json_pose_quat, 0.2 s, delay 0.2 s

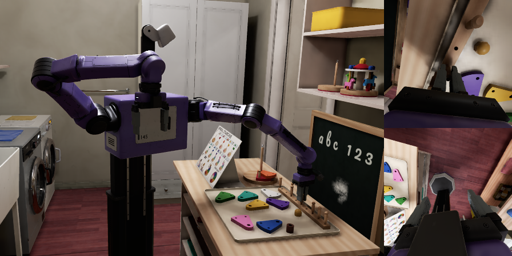R 386 -175 1259, 0 0 -100, 0 -100 0, 94. L 443 620 853, 0 0 -100, -19 -98 0, 14. Base. Camera 1382 -738 1505, -79 58 -21, 59 81 3
{"right": {"position": [0.386, -0.175, 1.259], "rotation": [0.000, -1.000, -0.001, 0.000], "gripper": 0.094}, "left": {"position": [0.443, 0.620, 0.853], "rotation": [0.001, 0.995, -0.095, 0.000], "gripper": 0.014}, "base": [0.000, 0.000, 0.000]}

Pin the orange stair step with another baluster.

{"left": {"position": [0.441, 0.620, 0.873], "rotation": [0.001, 0.995, -0.099, 0.000], "gripper": 0.000}}
